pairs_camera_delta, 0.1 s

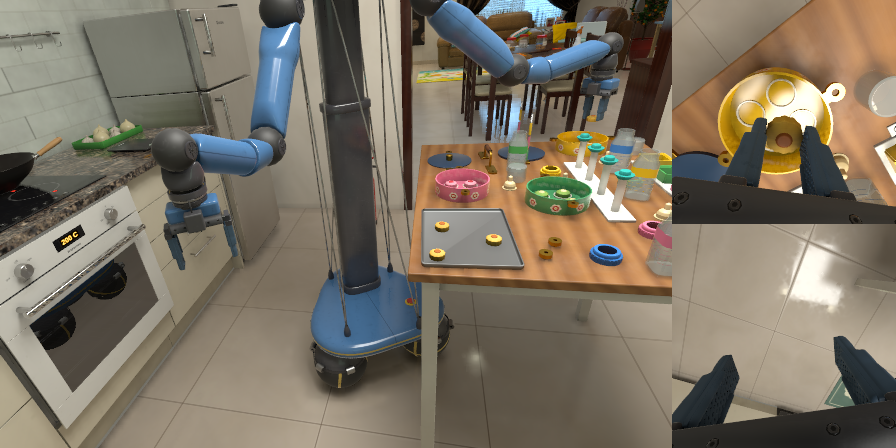R -262 64 786, 10 87 48, 94 -24 23, 94. L 894 -376 1337, 10 87 48, 53 37 -77, 35. Base. Camera 519, -10 -87 -48

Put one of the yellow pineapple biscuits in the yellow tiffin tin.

R: position x=+0 y=+0 z=+0 | L: position x=+10 y=+22 z=+21 rotation rx=+0.1 ry=+0.2 rz=-0.5 grip=-1 | base forward=+0 left=+0 turn_left=+0.0
